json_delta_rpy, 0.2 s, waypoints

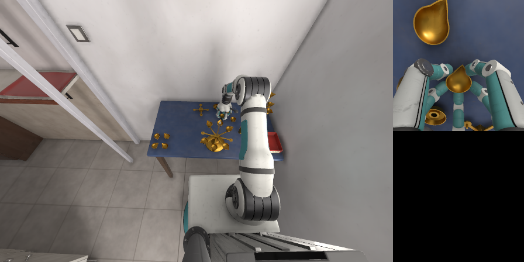R 699 -33 29, 0 0 -100, 13 99 0, 37, tips 0 -29 147, 27 -9 147, 15 21 147, -15 20 147, -24 -8 147. Base. Camera 14 186 846, 55 -1 -84, -1 -100 0

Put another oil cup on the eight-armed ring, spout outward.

{"arm": {"position": {"x": 0.1, "y": -0.7, "z": 0.7}, "grip": 0.12, "thumb": {"thumb_x": 0.0, "thumb_y": 11.0, "thumb_z": -4.1}, "index": {"index_x": -14.6, "index_y": 4.5, "index_z": -6.0}, "middle": {"middle_x": -9.1, "middle_y": -12.6, "middle_z": -6.6}, "ring": {"ring_x": 7.6, "ring_y": -10.2, "ring_z": -6.2}, "little": {"little_x": 14.7, "little_y": 4.5, "little_z": -6.5}}, "base": {"forward": 0.1, "left": -0.5, "turn_left": 0.0}}
